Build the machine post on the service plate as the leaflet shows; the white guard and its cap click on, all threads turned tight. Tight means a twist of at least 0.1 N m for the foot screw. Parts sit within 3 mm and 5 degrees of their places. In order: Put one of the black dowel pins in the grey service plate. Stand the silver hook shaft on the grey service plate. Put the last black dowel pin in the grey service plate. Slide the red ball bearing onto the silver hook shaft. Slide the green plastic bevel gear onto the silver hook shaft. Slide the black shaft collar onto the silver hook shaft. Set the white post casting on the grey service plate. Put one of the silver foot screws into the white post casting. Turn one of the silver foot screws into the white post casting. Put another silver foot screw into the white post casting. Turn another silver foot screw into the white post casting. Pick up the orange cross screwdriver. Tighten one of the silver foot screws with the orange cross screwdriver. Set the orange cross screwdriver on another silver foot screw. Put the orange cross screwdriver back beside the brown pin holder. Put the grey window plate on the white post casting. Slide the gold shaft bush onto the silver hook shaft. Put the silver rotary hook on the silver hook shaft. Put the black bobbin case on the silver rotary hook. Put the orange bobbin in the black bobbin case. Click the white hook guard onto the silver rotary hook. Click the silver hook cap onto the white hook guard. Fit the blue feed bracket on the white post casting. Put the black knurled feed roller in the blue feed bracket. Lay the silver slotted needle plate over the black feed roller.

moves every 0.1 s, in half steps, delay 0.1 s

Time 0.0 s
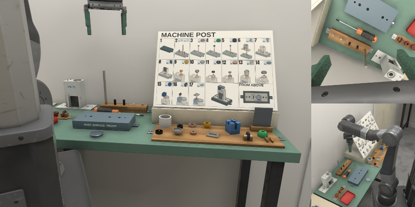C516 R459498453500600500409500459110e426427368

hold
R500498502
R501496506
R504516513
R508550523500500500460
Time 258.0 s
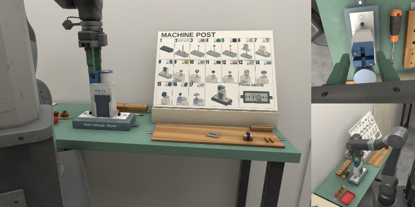C516 R451526437500600500512501599044e425427357

R564466481500484500500
R589504473500476500472
R600528469500470498500
R602532468500466498500
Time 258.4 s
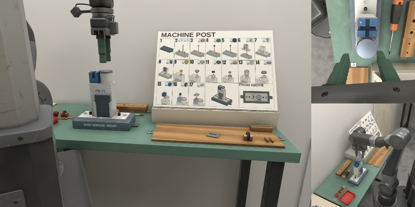C516 R466521432499600500498500600044e424427359

R602534468500462498500
R602534468500460498500
R602534468500458498500
R603534470500456498500
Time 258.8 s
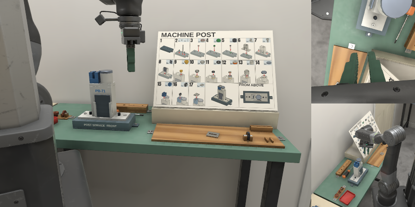C516 R488528425500600500471500596016e430427369

R602536468500454498500
R600534469500452498500
R600534469500452498500
R603534470500452498500
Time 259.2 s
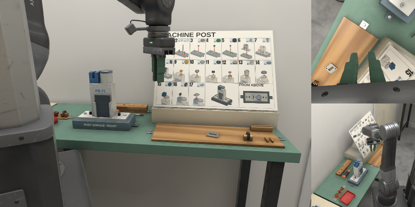C516 R509535419500600500441499580016e443430379

R602534468500454498500
R600534469500454498500
R600534469500454498500
R601534471500456498500
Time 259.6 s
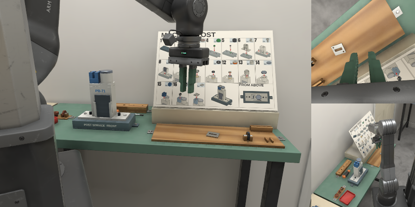C516 R531543412499600501417499556016e460435384

R600532469500460498500
R600532469500462498500
R600534469500466498500
R599536471500470498500
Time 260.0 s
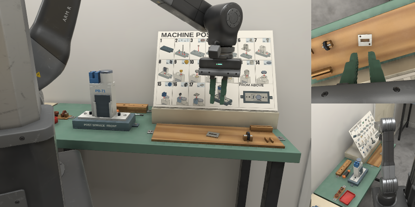C516 R553550405499600501404499529016e478444387

R583542474500476498500
R563546479500480498500
R535544490
R512536498500496498500
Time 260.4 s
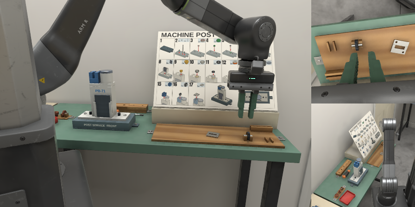C516 R570559400500600500401500513016e491453388

R498520502
hold
hold
hold
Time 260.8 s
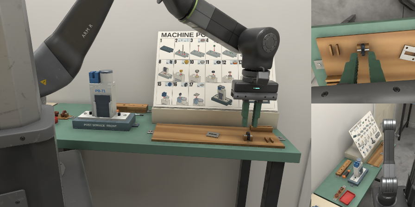C516 R570563400500600500401500512016e492454388

hold
R498514500
R498528500
R498530500
R498520500
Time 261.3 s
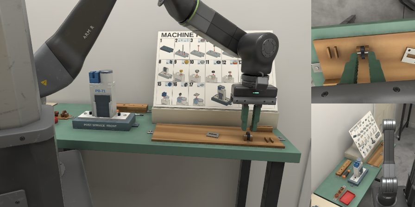C516 R570568400500600500401500512016e494456389

R498510500
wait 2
R498498500500500500484
hold
R498500500
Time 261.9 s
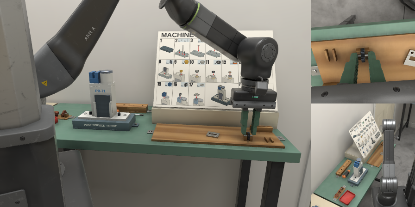C516 R570569400500600500401500512016e495457389

hold
hold
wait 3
R498482500
R498464500
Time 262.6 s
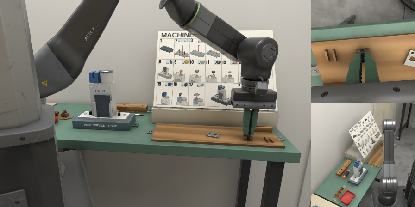C516 R570569400500600500401500512005e495456389

R492444501
R483430505
R454428514
R423436523
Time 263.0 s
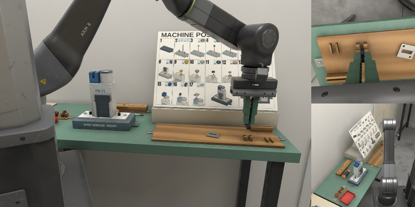C516 R568557401500600500401500512005e486449387

R403448529
R398458532
R396464532
R394464532
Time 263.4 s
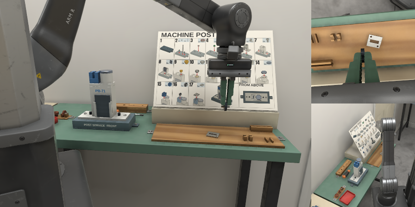C516 R548546407501600500401501512005e468439386

R394464532
R394464532
R396464532
R396462532
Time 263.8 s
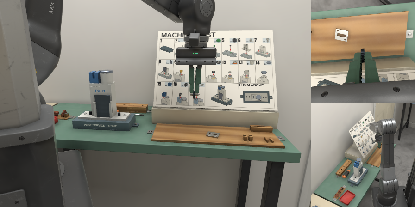C516 R526539414501600500401501512005e450432381

R396462532
R394464532
R396464532
R396464532
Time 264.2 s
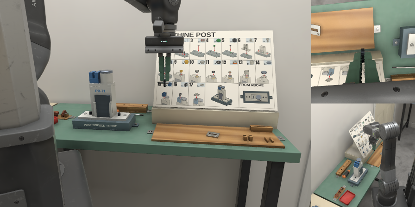C516 R504531421501600500401501512005e435428373

R396464532
R394464532
R394462532
R396462532
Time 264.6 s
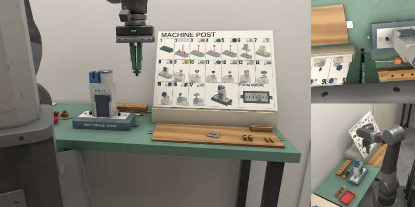C516 R482524427501600500401501512005e425427362

R396464532
R396466532
R402474531
R416488529
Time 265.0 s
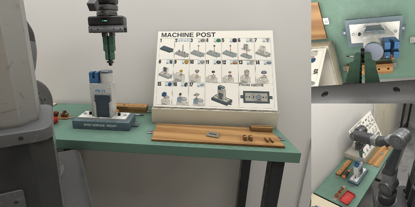C516 R460516434501600500401501512005e424428354

R448510519
R481526507
R496520503
hold
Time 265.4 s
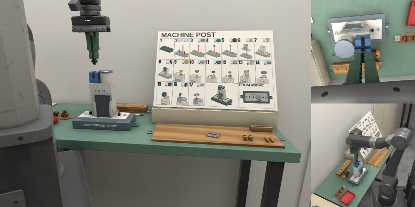C516 R451519437500600500401500512005e424427355

R500500500
R500500500
hold
hold
R500500500
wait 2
R500502500
R500506500
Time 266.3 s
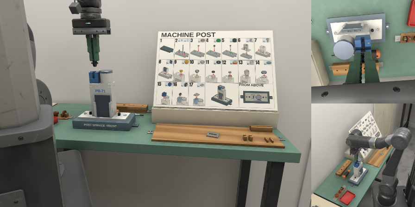C516 R451519437500600500401500512005e424427355

R498508500
R498508498500502500500
R500510498
R500510498500502500500
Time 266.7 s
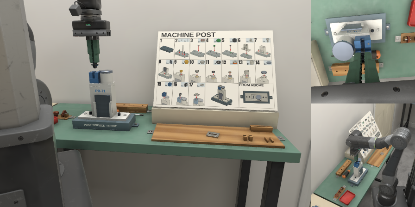C516 R451521437500600500401500513005e425427356

R498510500
R498510500
R500510500
R500510500
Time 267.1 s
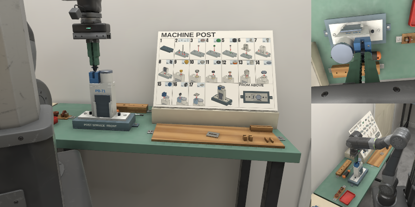C516 R451524437500600500401500513005e425427357

R500510500
R500510500
R500510500
R498510498
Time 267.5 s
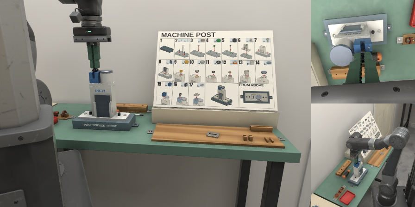C516 R451526437500600500401500514005e425427358

R498510498
R500510500
R500510500
hold
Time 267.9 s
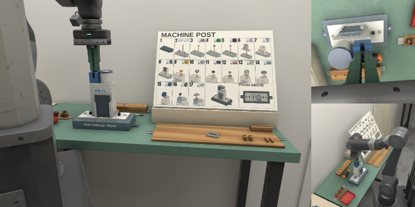C516 R451528437500600500401500514005e425427359

hold
R498502500500500500510
R498502500500500500508
hold
hold
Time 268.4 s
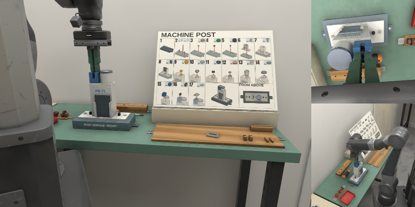C516 R451528437500600500401500514015e425427359

hold
hold
hold
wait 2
R500484500
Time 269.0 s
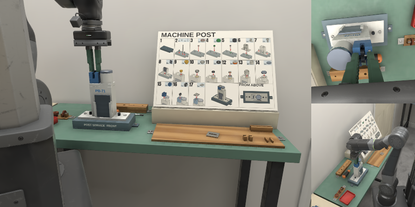C516 R451528437500600500401500514013e425427359

R500462500
R502436498
R510424496500502500535
R538446487500504500500
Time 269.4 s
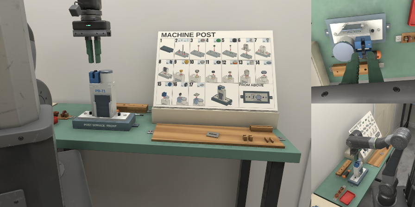C516 R452517437500600500401500514013e424428354

R572484480500504500500
R587520475500506500500
R591544474500506498500
R591554472498508498500
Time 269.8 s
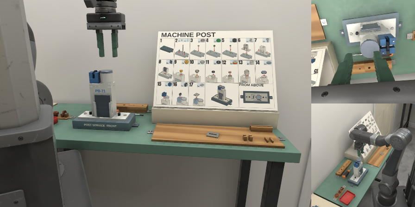C516 R468518432500600501402500518048e423427357

R591556472498508498500
R589556473500508498500
R589556473500508498500
R591556472500510498500
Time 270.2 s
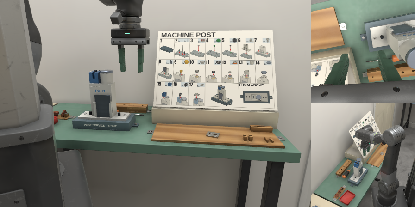C516 R487530426500600500403500524048e429427369

R591556474500510498500
R589556475500510500500
R589556473500508500500
R591556472500508498500
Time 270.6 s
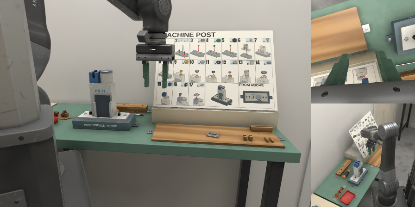C516 R507542420499600500405499531048e443430380

R591554472500510498500
R589554473500510498500
R589556473500508498500
R589556473500506498500
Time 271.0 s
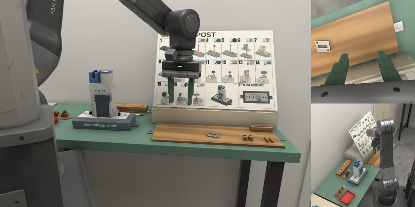C516 R526553414499600500407499537048e460436387

R587554475500506498500
R579550476500506498500
R568544480500504498500
R544538486500504498500
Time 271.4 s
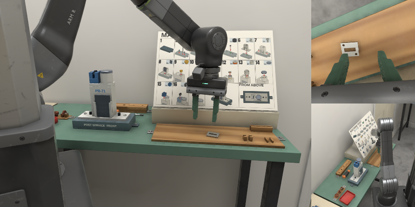C516 R543564409500600500409500540048e476444391

R523530492
R508516497
hold
hold
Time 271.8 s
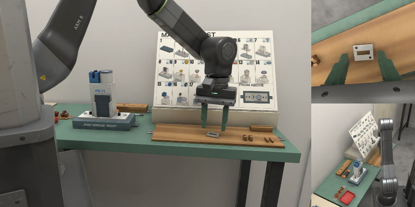C516 R547569408500600500409500541048e480447392

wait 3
R496498501
hold
R498498500
hold
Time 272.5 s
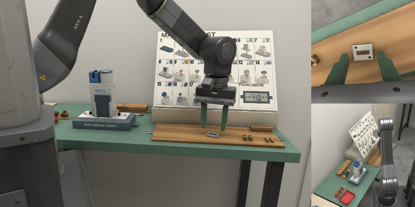C516 R547568408500600500409500541048e480447392

hold
R498512500
R500526500
R500530500
R498522500
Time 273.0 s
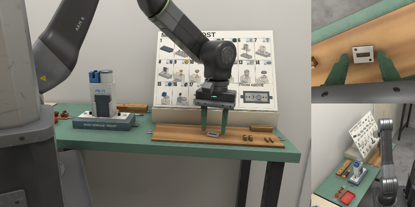C516 R547573408500600500409500541048e483449393

hold
R498502500
hold
R498500498500500500478
hold
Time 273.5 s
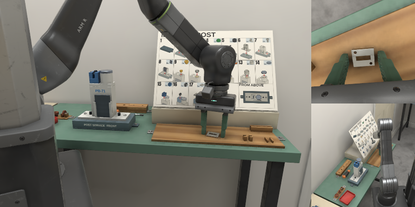C516 R547574408500600500409500541048e483449393

R498498500
hold
hold
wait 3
R492484501500502500500
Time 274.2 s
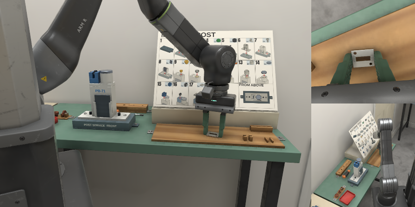C516 R547574408500600500409500541036e483449393

R481468505500504500500
R457456511500510500500
R436450519500516500500
R419444524500524500500
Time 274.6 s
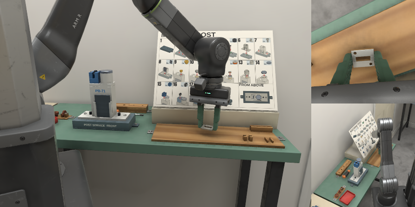C516 R539566411500600500412500548036e474443392

R411440525500530500500
R407438526500534500500
R407438526500536502500
R407440526500540502500
